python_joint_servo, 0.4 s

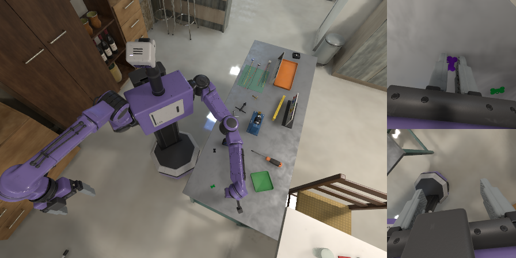R joints 159 -13 -64 81 79 -121 -19, 411 -458 458, 20 8 -98, 9 -99 -7, 94. L joints 80 9 94 39 51 100 -31, 657 119 12, 0 0 -100, -51 -86 0, 18. Torso joints 748. Base. Camera 660 -125 1119, -40 21 -89, 49 87 -1
right.servo_j([2.773, -0.223, -1.119, 1.411, 1.372, -2.110, -0.329])
right.gripper.move(0.094)
left.servo_j([1.388, 0.153, 1.642, 0.681, 0.882, 1.753, -0.544])
left.gripper.move(0.018)
torso.move(0.748)
base.move(0.000, 0.000, 0.000)

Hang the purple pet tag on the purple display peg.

right.servo_j([2.772, -0.224, -1.117, 1.409, 1.373, -2.111, -0.325])
left.servo_j([1.297, 0.399, 1.740, 1.093, 0.839, 1.531, -0.294])
left.gripper.move(0.016)
